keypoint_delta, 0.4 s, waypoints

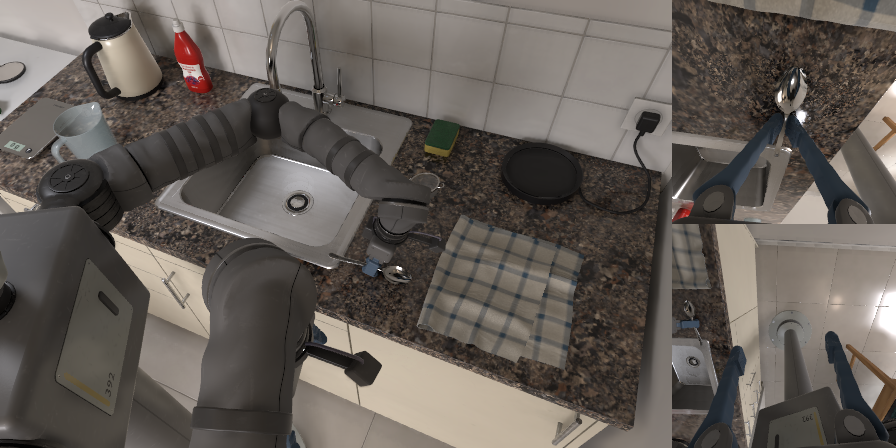R -97 614 202, 0 100 0, -22 0 -98, 124. L 2 895 550, -23 97 11, -41 0 -91, 6. Camera 1824, -7 80 59, 100 8 0

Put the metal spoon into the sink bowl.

R500500500 L497475504502500504498500494
